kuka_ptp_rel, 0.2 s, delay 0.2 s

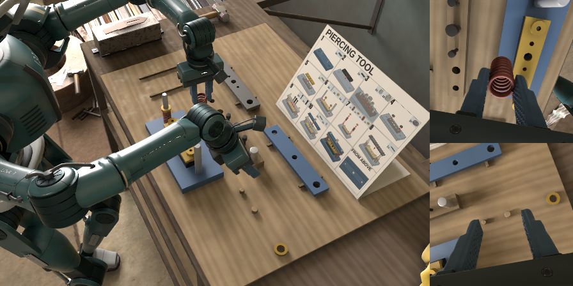R joints 112 28 -109 74 -80 60 22, 642 -127 241, 46 20 -87, 40 -92 -1, 48. L joints 108 25 -98 81 -74 93 -8, 513 106 220, 0 0 -100, -89 -45 0, 29. Torso joints 428. Base. Camera 605 -768 1065, -4 65 -76, 100 6 -1

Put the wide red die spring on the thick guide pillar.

R: PTP_REL {A1 -4.36, A2 -1.17, A3 -1.23, A4 -6.63, A5 -1.42, A6 -2.57, A7 1.29}
L: PTP_REL {A1 -0.32, A2 -5.61, A3 1.00, A4 -3.78, A5 0.13, A6 0.01, A7 -1.44}
L: GRIP(0.0)
